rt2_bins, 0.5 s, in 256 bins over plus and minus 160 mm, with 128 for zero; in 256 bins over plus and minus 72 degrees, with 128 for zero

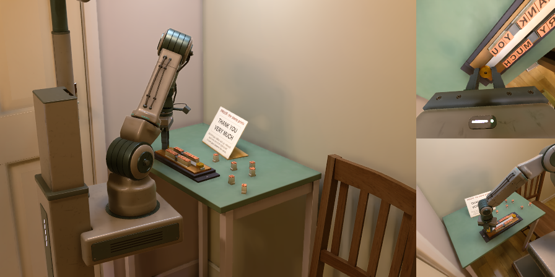R 349 403 48, 0 -1 -100, -57 -82 1, 27. Base. Camera -496 -1549 843, 44 83 -34, 88 -47 0

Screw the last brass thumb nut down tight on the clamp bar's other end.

0 128 128 128 128 127 26 203 128 128 128
